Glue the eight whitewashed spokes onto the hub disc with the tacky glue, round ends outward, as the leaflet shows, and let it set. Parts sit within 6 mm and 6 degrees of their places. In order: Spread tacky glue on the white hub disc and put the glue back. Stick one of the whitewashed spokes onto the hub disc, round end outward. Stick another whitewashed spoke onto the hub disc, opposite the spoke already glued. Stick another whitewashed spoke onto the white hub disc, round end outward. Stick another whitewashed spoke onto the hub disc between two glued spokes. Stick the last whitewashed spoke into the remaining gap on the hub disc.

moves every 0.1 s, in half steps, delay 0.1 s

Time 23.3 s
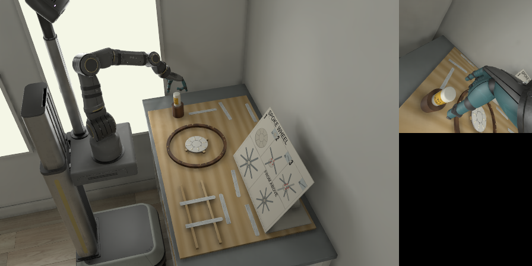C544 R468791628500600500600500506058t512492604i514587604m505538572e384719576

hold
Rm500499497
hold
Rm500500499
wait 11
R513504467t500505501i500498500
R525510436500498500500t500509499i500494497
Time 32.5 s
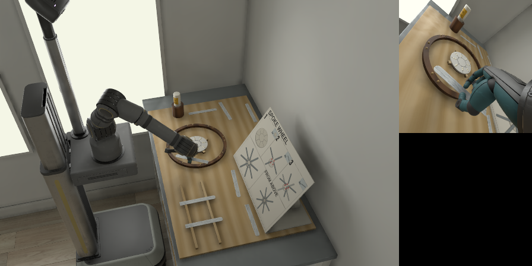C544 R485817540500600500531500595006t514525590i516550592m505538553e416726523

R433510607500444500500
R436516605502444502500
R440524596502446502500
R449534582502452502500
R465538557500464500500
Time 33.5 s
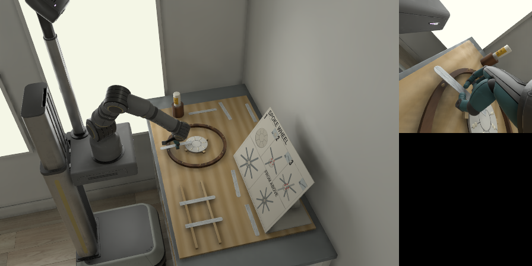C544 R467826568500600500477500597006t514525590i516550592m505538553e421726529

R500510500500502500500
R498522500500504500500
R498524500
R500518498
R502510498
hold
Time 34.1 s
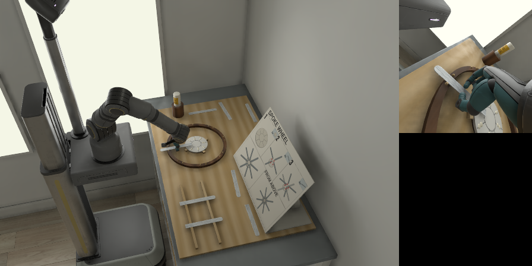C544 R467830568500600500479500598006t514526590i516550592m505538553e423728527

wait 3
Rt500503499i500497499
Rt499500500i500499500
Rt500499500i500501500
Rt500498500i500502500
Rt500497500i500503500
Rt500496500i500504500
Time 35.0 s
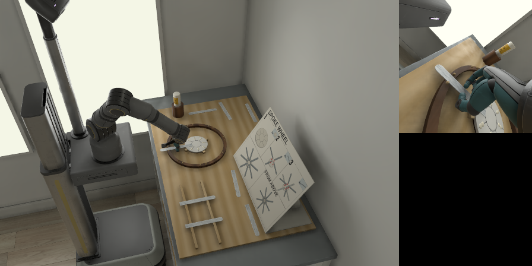C544 R467830568500600500479500598008t514524590i516551591m505538553e423728527

R500500500t500495500i499507500m500499503
Rt500497500m500499506
Rt500499500m500498506
Rm500500505
R500494500m500500504
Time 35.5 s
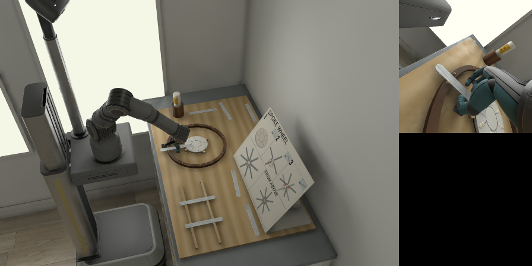C544 R467830568500600500479500598015t514520590i515558591m505536558e423728527

R500484500m500501503
R505470508
R514456525
R526450552
R536454577
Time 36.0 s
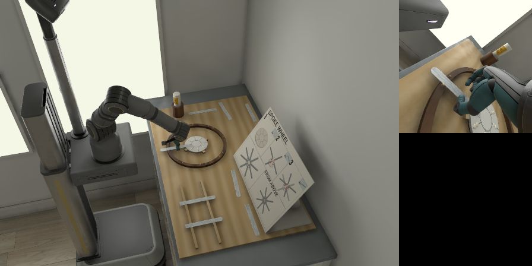C544 R468825570501600500479500598015t514520590i515559591m505537562e421725530

R545462598
R550472606
R552480608
R552486608502498500500
R552492610
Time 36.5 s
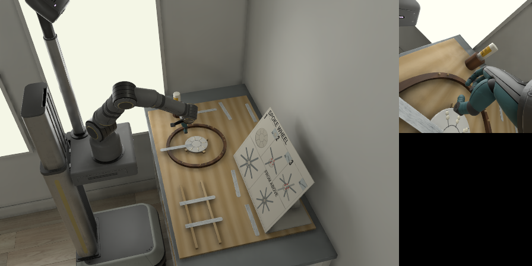C544 R478818592500600499479501598015t514520590i515559591m505537562e430729538

R554496611
R554500611
R554504611
R552510610
R552518608
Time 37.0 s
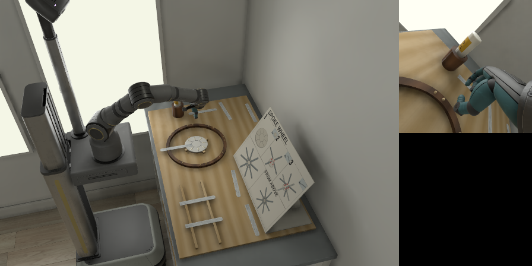C544 R489817614500600500477500597015t514520590i515559591m505537562e441737548

R546528598500500498500
R538538579
R528542552
R516538525
R507526509
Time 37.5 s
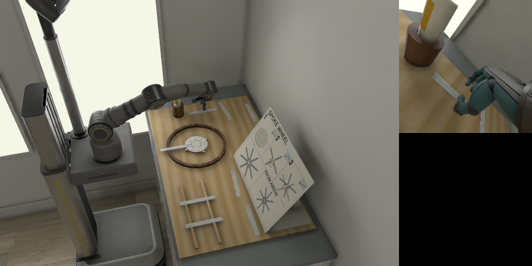C544 R499824635500600499477500597015t514520590i515559591m505537562e450753564

R502512500
R500504498
hold
hold
R500514498500498500500
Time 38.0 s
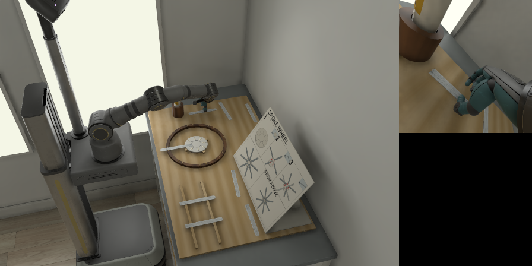C544 R499827636500600500477500597015t514520590i515559591m505537562e451754564

R498528498
R498536498
R498528498
R500518498
R500508498
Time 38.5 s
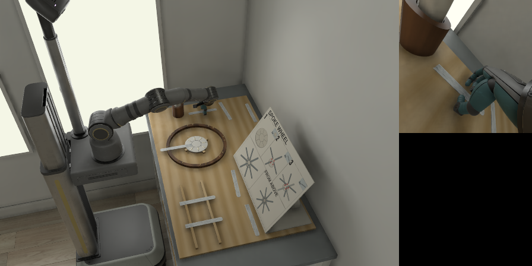C544 R499833636500600500477500597015t514520590i515559591m505537562e452756565

hold
R500502498i499500500
hold
Ri499500501
hold
Rt500503500i500498501
Rt500505500i500496501
Ri500495500
Ri500495500
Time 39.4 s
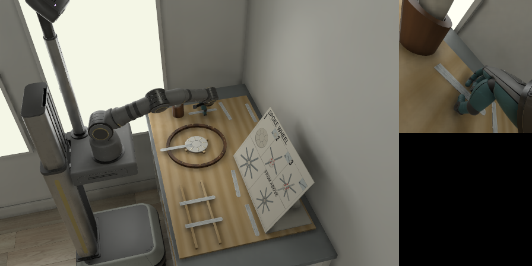C544 R499833636500600500477500597011t514523590i514556591m505537562e452757565

Rt500502500i500495500
Ri500496501
Rt500502500i500496501
Rt500503500i500496501
Rt500499500i500499500
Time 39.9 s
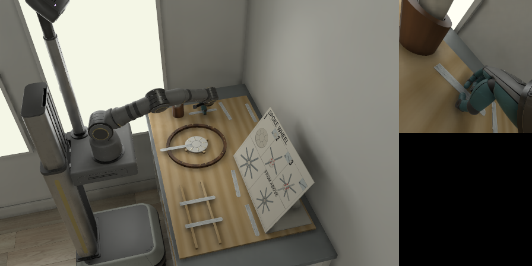C544 R499833636500600500477500597005t514525591i515550592m505537562e452757565

Rt501502498i501498498
Rt501504497i501496497m500500497
Rt501506497i501495497
R500498498i501494498
R500488498m500500497
R500472496
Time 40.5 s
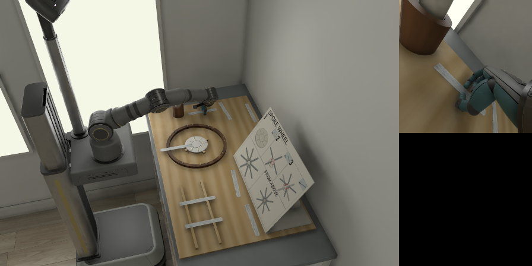C544 R499833636500600500477500597005t515525590i516550591m505537559e452757565

R506452480m500500497
R511438459
R522438425m500500498
R528448400
R535462380m500500498
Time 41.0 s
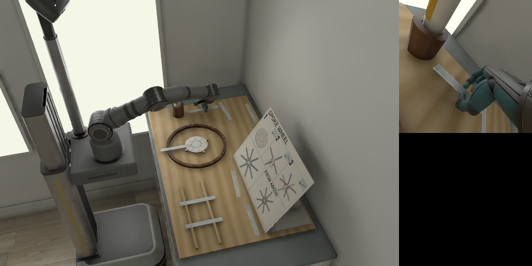C544 R501823627501600500477500597005t515525590i516550592m505537555e450750558

R536472372
R538482371
R538490371m500501499
R538502371
R536512374
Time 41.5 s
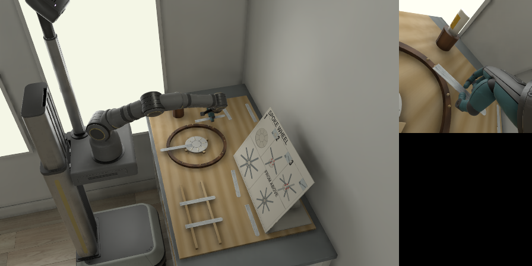C544 R509818599500600500477500597006t515525590i516550592m505537553e449749545

R531526390
R525538414
R514540449
R506532476
R500518494
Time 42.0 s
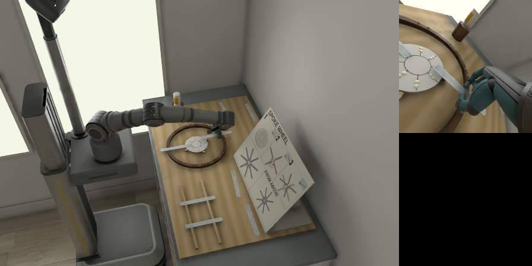C544 R515824580500600500477500597006t515525590i516550592m505538553e451755539

hold
hold
hold
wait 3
R500500502
hold
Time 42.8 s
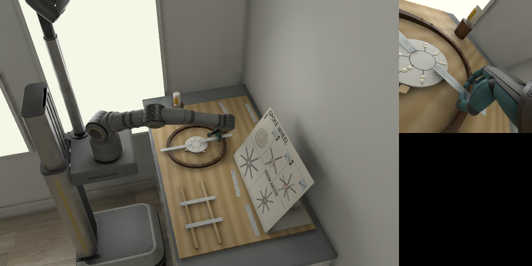C544 R515826579500600500477500597006t515525590i516550592m505538553e451756539

hold
hold
R498510500500498500500
R498520502
R498524502500496500500
R498518500
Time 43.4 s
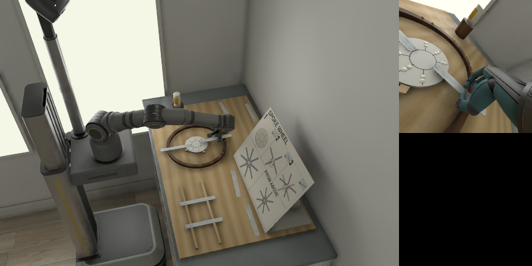C544 R515828580500600500476500597006t515525590i516550592m505538553e452757540

hold
R500506500
hold
hold
hold
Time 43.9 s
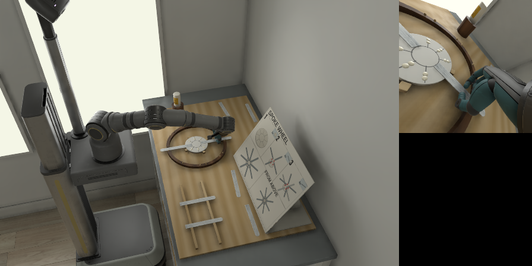C544 R515830580500600500475500597006t515525590i516550591m505538553e452758540

R500500500500498500500
R502500498
R502500498500496500500
hold
hold
hold
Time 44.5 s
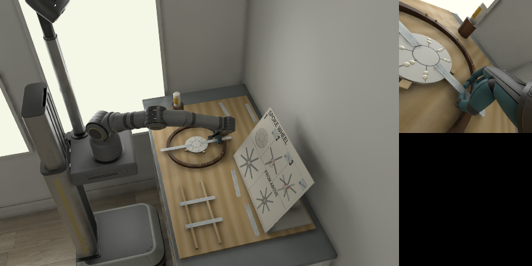C544 R515830580500600500473500596006t515525590i516550591m505538553e452759540

hold
Rt500503499i500497499
Rt501500500i500499500
Rt500499500i500501500
Rt500498500i500502500
Rt500497500i500503500
R500500500t499496500i499506500m500500501
Rt499496500i499507500m500499504
Rm500500505
Rt499499500i499503500m500500505
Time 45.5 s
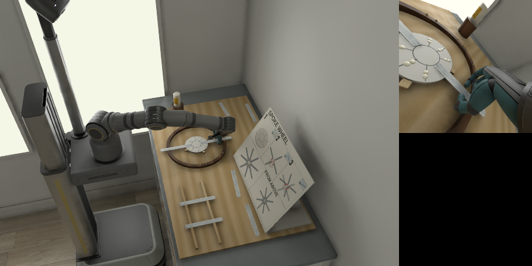C544 R515830580500600500473500596014t515520590i515557591m505537555e452759540

Rm500500505
R500494500m500499504
R500484500m500499503
R502472506500508500500
R505460518500524500500
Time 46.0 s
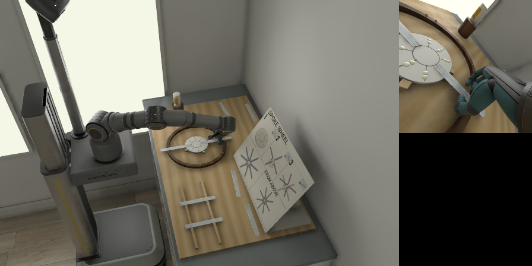C544 R515829580500600500473500596015t514520590i514558591m505536562e452757540

R509456539502540500500
R515458561502554500500
R518466580500562500500
R521476588500566500500
R521482592500566500500
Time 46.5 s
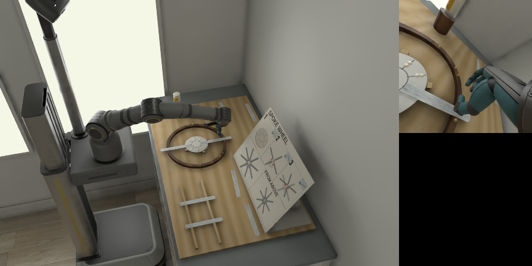C544 R518820591500600500508500600015t514520590i514558591m505536562e448747544

R521488592502566500500
R521492592500566500500
R521496592500566498500
R523498592500566498500
R521502592500566498500
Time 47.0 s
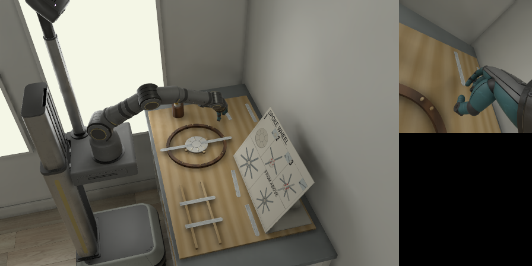C544 R522819612499600500555501583015t514520590i514558591m505536562e445742559

R521506592500566500500
R521512592500566500500
R522520584500562498500
R517530570500556498500
R510534547498540498500
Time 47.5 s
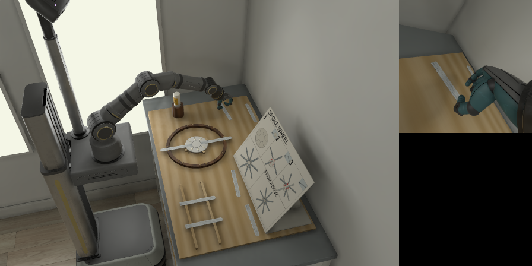C544 R527821632499600500588501547015t514520590i514558591m505536562e440749584

R504532522498522498500
R502524506
R500514498
hold
hold
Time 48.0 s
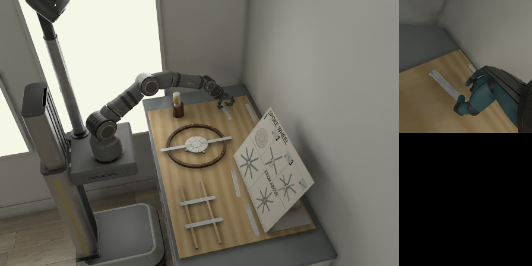C544 R528827636500600500594500534015t514520590i514558591m505536562e439754589

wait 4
R500498496
hold
hold
hold
R500516498500502500500
R500530498
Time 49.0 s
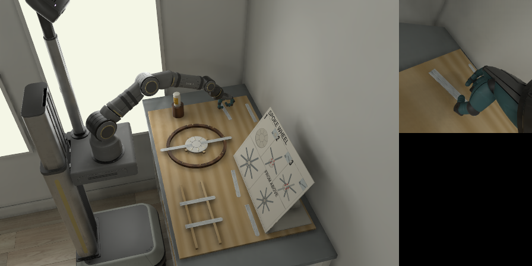C544 R528827636500600500594500534015t514520590i514558591m505536562e439754589

R500536498500502500500
R500530498
R500518500
hold
hold
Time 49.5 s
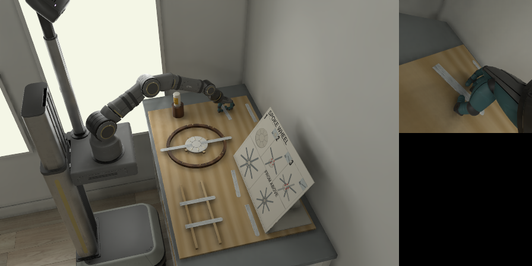C544 R528833636500600500594500533015t514520590i514558591m505536562e440757590

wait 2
Rt500503500i500498500
R500500498t501505500i501496500
hold
Ri500496501
R500500498t500502500i500496501
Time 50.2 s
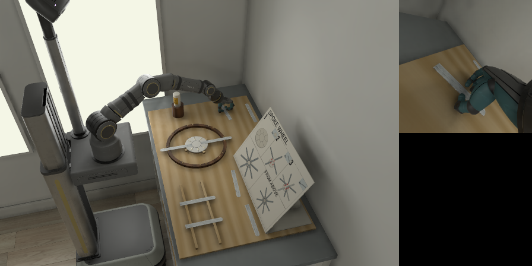C544 R528833636500600500594500533009t515524590i515555591m505536562e440757590

Ri500496501
Rt500502500i501495500
Rt500503500i501495500
Rt500499500i500499500
Rt500501499i500498499
